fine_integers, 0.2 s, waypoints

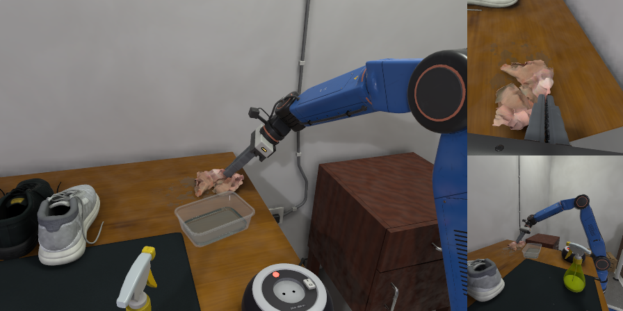R 525 -827 27, 63 -22 -74, -34 -94 -1, 3. Camera 772 84 562, -25 -86 -45, -96 27 1
52500,-82674,2652,27837,-4913,10769,306

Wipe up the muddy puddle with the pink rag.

52516,-82698,2656,27839,-4914,10748,485
